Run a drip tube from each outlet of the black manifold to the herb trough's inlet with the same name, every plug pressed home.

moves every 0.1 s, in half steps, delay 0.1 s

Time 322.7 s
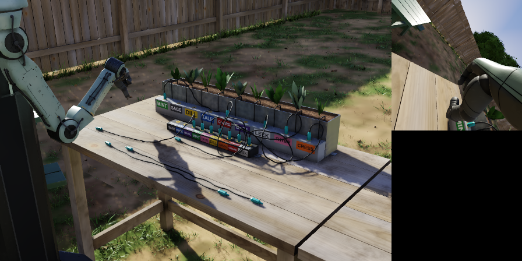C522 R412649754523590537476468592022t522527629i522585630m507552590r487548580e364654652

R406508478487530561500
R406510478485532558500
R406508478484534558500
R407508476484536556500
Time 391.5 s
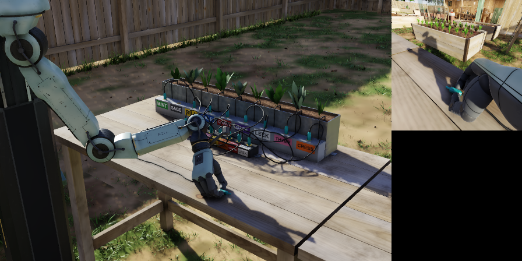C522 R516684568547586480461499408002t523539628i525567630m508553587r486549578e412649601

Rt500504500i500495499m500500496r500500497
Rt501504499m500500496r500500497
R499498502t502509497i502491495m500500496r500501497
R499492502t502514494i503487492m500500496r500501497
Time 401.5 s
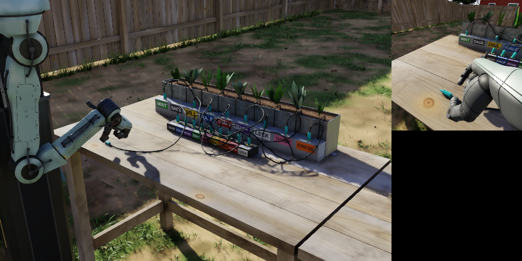C522 R407674674459586531559500581022t522528629i523585630m508553589r486548579e350660587

R476552524500502500500i500495500
R485534514500502500500i501495500
R494518506t500502500i501495500
R499508502i501495500
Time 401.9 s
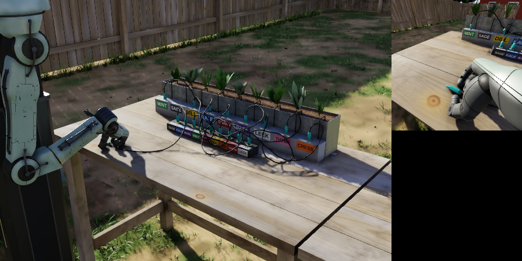C522 R403684678458586530559500581014t522533628i523578631m508553589r486548579e347659583

Rt499503500i500495500
Rt499504500i500495500
R499504502t499504500i500495500
Rt499504500i500495500
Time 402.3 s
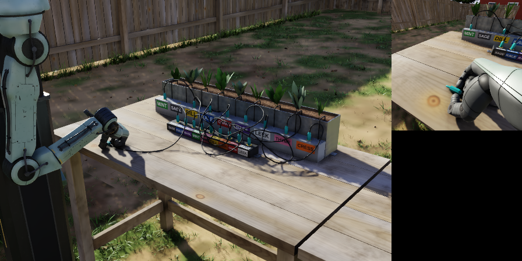C522 R403684678459586530559500580008t523535628i524572630m508553589r486548579e347659582

R498502499t499504500i500495500
R498500499i500495500
Rt499500500i500499500
Rt500502499i501497498m500500499r500500499
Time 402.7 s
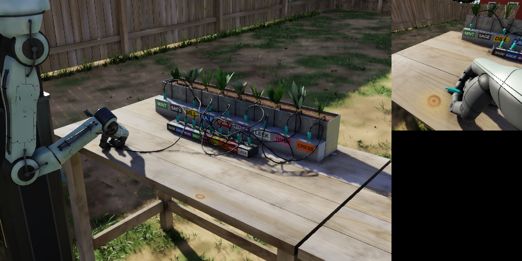C522 R402684678459586530559500580003t522538628i524568631m508553589r486548579e347659582

Rt501506497i502493496m500500496r500500497
Rr500500496
Rt500505499i500495498m500500496
Rm500500496r500500497
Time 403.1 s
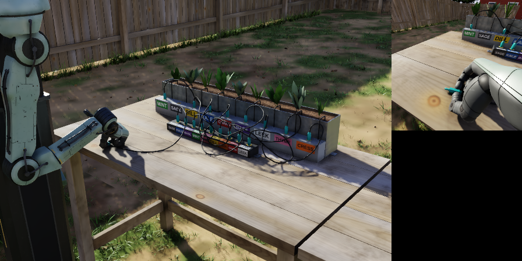C522 R402684679458586530559500580001t522539627i526566630m508553585r486549576e347659582

R500498500t501508498i501493497m500500496r500500497
R500494500t502509496i502491495m500500496r500501497
R502484501t502510496i502490495m500500496r500501497
R502474501t502510496r500501497
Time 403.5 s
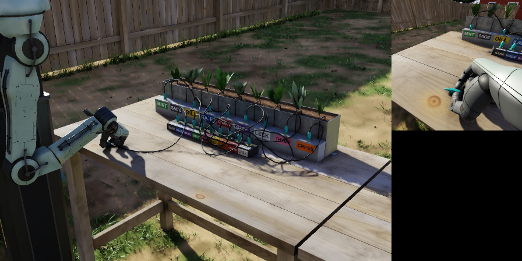C522 R402683678458586530559500580000t522540628i525566630m508553580r486549572e347659582

R510466509497494497500m500500497r500501497
R520460523494484492500m500501497r500501497
R534460538494476487500t502513495i502488494r500501498
R545464550493468483500t502510496i502490495r500501498
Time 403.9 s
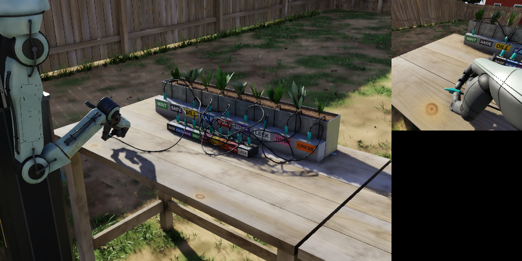C522 R406675682460588525553500585001t522540628i525566631m508554576r486550569e354661587

R551466558494464479500r500501499
R557464564495462475500t502511495i502489494
R562462568497458472500t502514494i501486492
R567460572500456466500t503516492i502484490
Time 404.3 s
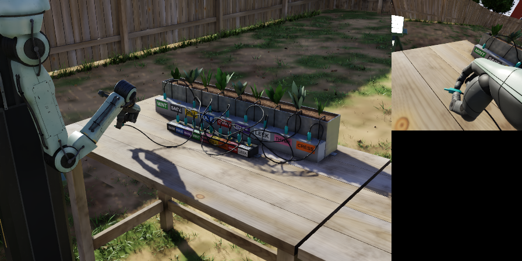C522 R418668695471595511527497596001t522540628i527566631m508554576r486552567e375661606

R572458578506456462500t503519490i501482488
R573456580509458459500t504521488i500481486
R572456578512460456500t504522488i504480486
R572458576517462453500
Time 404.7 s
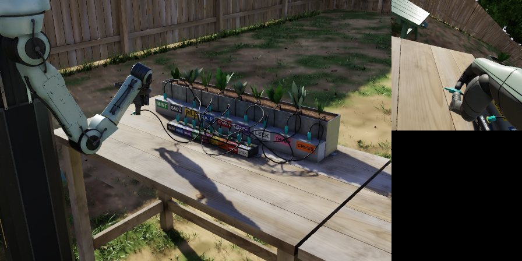C522 R435659712497600509491491599000t522540628i525566631m508554576r486552567e393653625

R572460576520464450500
R571462573522468446500
R571462573524472445500
R573464574527478442500
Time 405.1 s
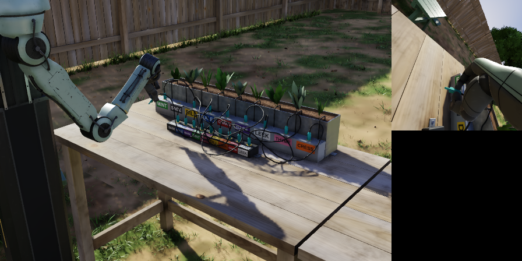C522 R453649730530592526460487591000t522541628i525566631m508554576r486552567e402646636

R573466574531482436500
R568474568530486440500
R563482560526492445500
R554498549519498460500
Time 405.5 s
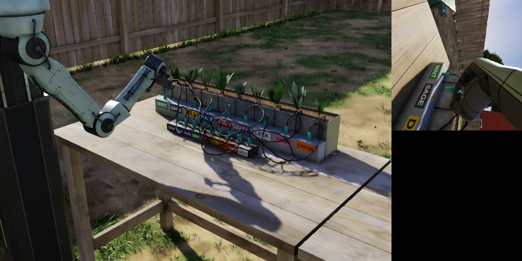C522 R470641747560564548443492582000t522541628i525566631m508554576r486552567e404643640

R543514535514500477500
R531518521
R520516511
R510510503t504521489i504481487
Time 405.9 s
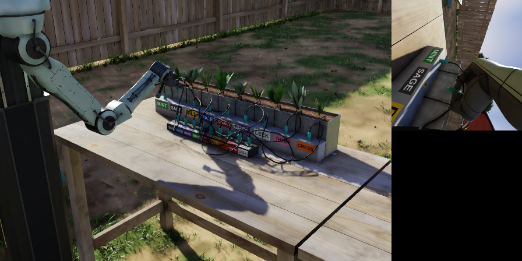C522 R479642755568550553441494581000t522541628i525566631m508554576r486552567e405641641

Rt503517492i503484490m500501499r500501499
Rt503513494i503488492m500501498
Rt502510496i501490494
Rm501500500
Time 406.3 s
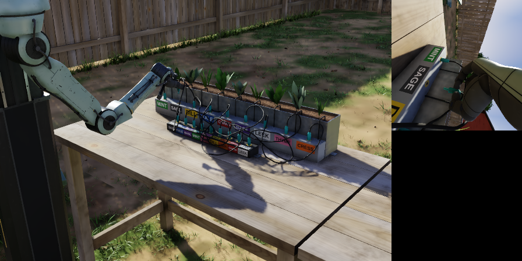C522 R480643755568550553442494581001t523540629i531565631m508555574r486552566e406641641

Rt503511495
hold
hold
hold
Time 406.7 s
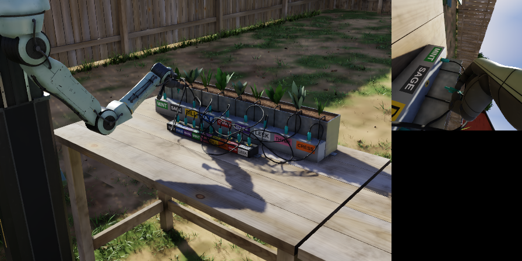C522 R480644755568550553442494581001t523540629i525566631m509555575r486553566e406641641

R496514501502500488500
R494530500505500478500
R494538500505500478500i502490494m499499501r500499501
R498538499504500480500t502510495i502491494
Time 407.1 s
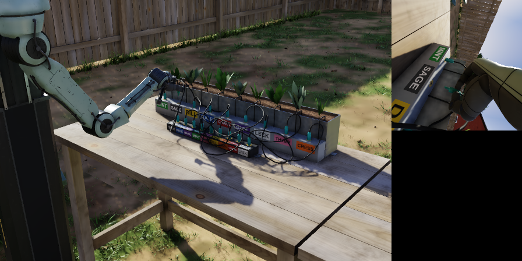C522 R479648755573542554441498581001t524540629i525566631m509555575r486552566e403643640

R500534500502500488500
R498524499
R498512499
hold
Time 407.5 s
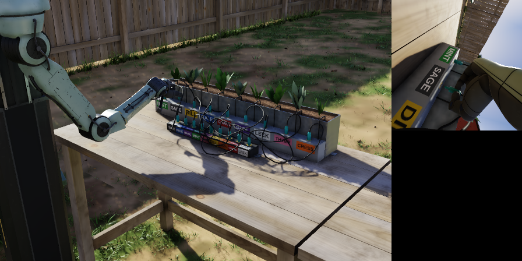C522 R479654755576536554441501581000t524540628i525566631m508554575r486552567e400646637

hold
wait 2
R500504500
R502508501499500497500
R502510501
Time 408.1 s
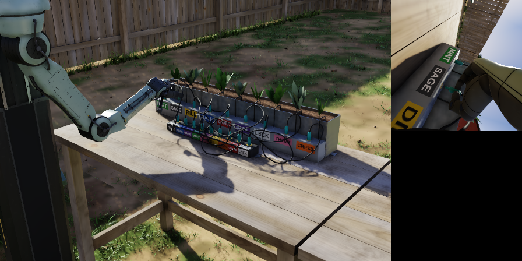C522 R479654755576536554441501581000t524540628i525566631m508554575r486552567e400646637

R500510500
R498512499
R498510499
R500506500
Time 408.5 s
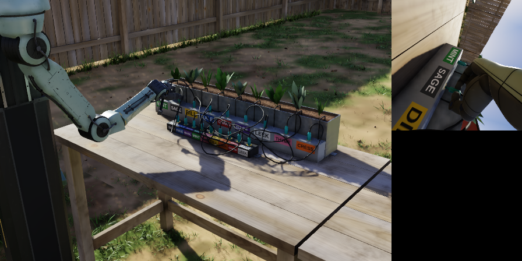C522 R479657755576535554441503581000t524540628i525566631m508554575r486552567e400646637

Rt501511496i502489494
Rt502513494i503487492
Rt502515493i503485491
Rt503518491i504483489
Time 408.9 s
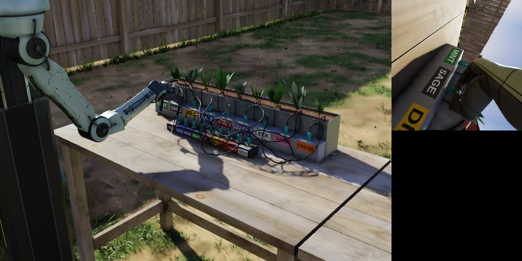C522 R479657755576535554441502581000t523540628i525566631m508554575r486552567e400646637

R500506500t503520489i504481487
R500508500499500502500t503521489i504480486
R500510500493500508500
R501510498489500513500
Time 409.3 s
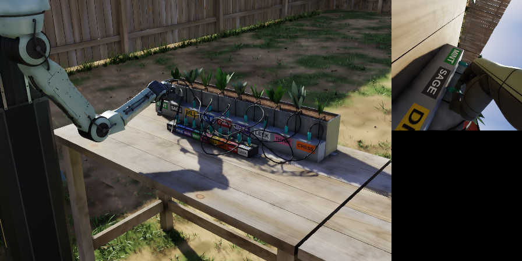C522 R479657755576536554441502581000t523541628i525566631m508554575r486552567e400646637

R501510498491500510500
hold
hold
R499504497499500502500
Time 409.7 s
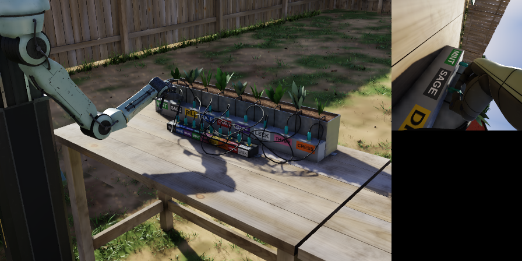C522 R479658755574543552441503581000t523541628i525566631m508554575r486552567e401645639

hold
Rt504523487i505477484
R499506497t504525486i505476482
R499510497t505525485
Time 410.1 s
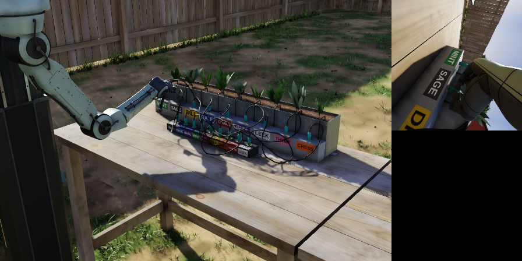C522 R479658755573543552441503581000t522541628i525566631m508554575r486552567e401645639

R499514497
R499520497
R498530499
R499540497
